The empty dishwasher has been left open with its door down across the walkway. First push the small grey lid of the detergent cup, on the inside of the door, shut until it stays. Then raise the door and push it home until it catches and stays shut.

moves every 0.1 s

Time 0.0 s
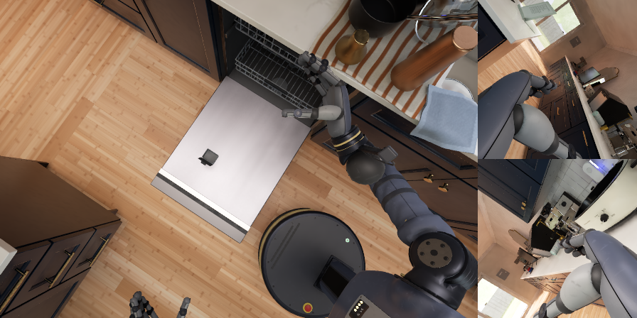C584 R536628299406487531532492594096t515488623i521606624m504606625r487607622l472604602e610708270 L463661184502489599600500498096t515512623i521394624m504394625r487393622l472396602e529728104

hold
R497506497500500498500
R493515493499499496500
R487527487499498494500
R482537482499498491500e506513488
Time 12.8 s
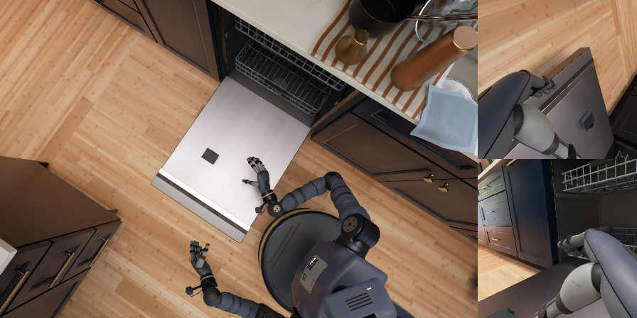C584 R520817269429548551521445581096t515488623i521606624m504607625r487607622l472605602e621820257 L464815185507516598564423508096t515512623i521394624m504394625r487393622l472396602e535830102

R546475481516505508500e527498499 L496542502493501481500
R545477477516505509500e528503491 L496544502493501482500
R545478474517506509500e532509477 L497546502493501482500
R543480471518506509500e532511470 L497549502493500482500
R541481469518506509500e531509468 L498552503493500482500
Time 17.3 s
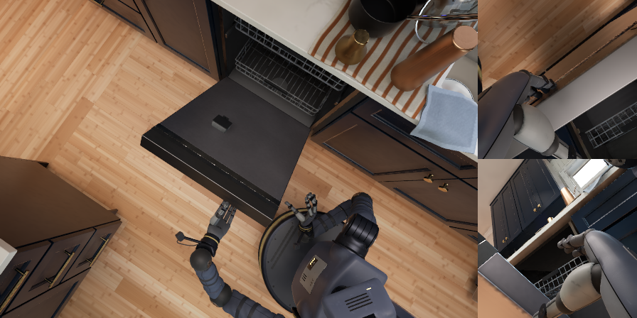C584 R570789235439477576557421522096t515488623i521606624m504607625r487607622l472605602e655823232 L498751238549488586499401487096t515512623i521394624m504392625r488394622l472398603e490791139

R500499500500500501500 L526451537510500498500m501509502e490465519
R499497500499499504500 L527453538511500498500i502515504e491462519
R496493501497499508500 L528454539511501498500m500508501r500498500e496465522
R492487505494498512500e485511488 L528456540511501498500i502513503e505472531
R487482510493498515500e480513482 L529457541511500499500i501511503
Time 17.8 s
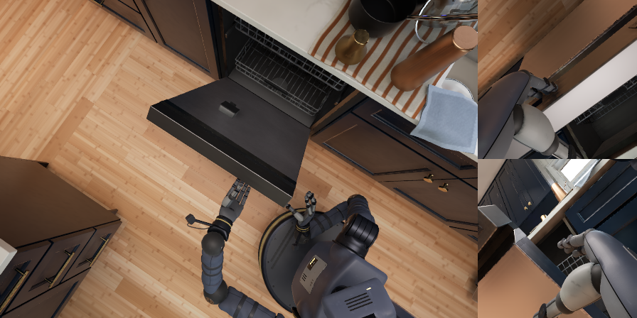C584 R567785236441474576567431528096t515488623i521606624m504607625r487607622l472605602e650826230 L511730256550477584497403475096t515512623i521399626m504395625r488394622l472396603e486772150

R481478518493498517500e470514489 L531459542511500499500
R475475526493497517500 L532461542511500499500i501508502
R471475533494497515500 L532464543511501499500i501507502e516473530
R470476537495498512500 L531467541510501500500i501505501e512465522
R470477538495499510500 L526473533509501500500i501503501m501506502e509468515
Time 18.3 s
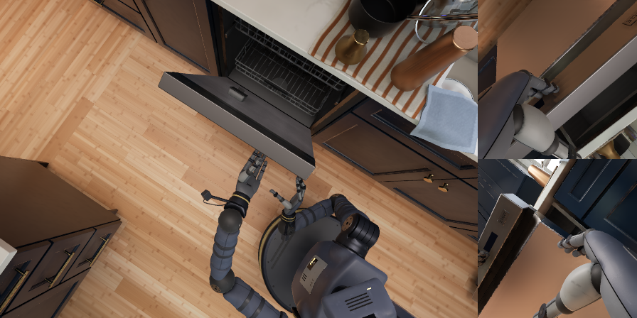C584 R553772253447467578581455537096t515488623i521606624m504607625r487607622l472605602e629831230 L525714276551467580497407464096t515512623i522402627m504394625r488394622l472396603e493757165

R472479536495499509500 L519480524507501499500i501501500e507478511
R478483528497499507500 L511487513i500499500m501506502e506488507
R485488519498499505500 L507492506504500499500i500497499
R492494510 Li499495499
Li499495499
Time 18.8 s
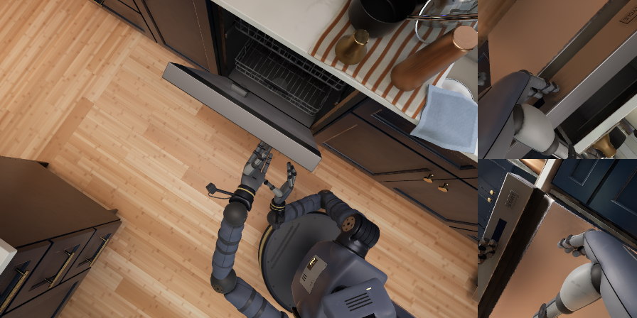C584 R544765264449465578585465540096t515488623i521606624m504607625r487607622l472605602e614831235 L527711280551465579497408461096t515512623i522399626m504392625r488394622l472396603e495751168

Li499495498m502509502
Li499496499
R500499501 Lm502510502
R499495509
R497489518
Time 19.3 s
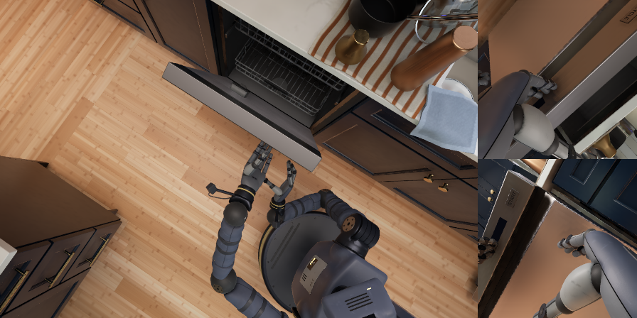C584 R544764266449465578585465540096t515488623i521606624m504607625r487607622l472605602e614830236 L528711280551465579497408461096t515512623i521394624m504392625r488394622l472396603e495751168

R496485524 Lm501511502
R497484526 L502495502
R499482528499500502500 L498496493e493500491
R502481529498501504500 L492496482m501511502e485501480
R507479529497503507500 L483500468m500502500e479506470
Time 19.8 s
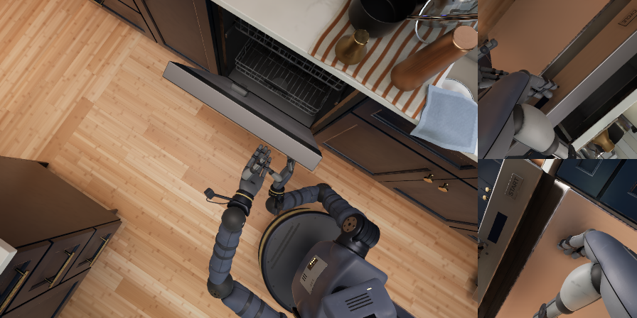C584 R543755280451464580587469539096t515488623i521602625m504602626r488602623l472605602e609827243 L525710274550463578496409459096t515512623i521394624m505402627r488394622l472396603e492750164

R514476535496504510500r500505499 L476502459m499494499e477511464
R518475538495504511500i500505498m500506499r500506498 L475502455m499492499
R519476538495503511500m500507499r500507498 L477501457m499494499
R520478537495503511500i501506498m500507499r500508498 L482502466
R521479538494504511500i501507498m500508500r500508498 L487501477
